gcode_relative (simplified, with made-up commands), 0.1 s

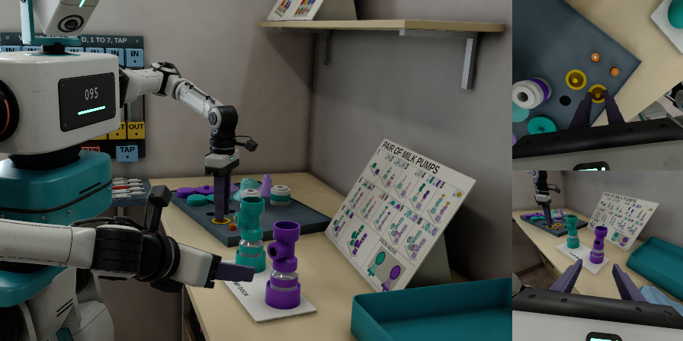R 477 -156 149, 31 86 -41, 94 -34 0, 73. L 299 388 50, 0 0 -100, -8 -100 0, 28. Base. Camera 714 -959 529, -23 94 -25, 97 24 3

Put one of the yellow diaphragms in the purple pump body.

T2 G91 G1 X0.0 Y0.1 Z-3.3
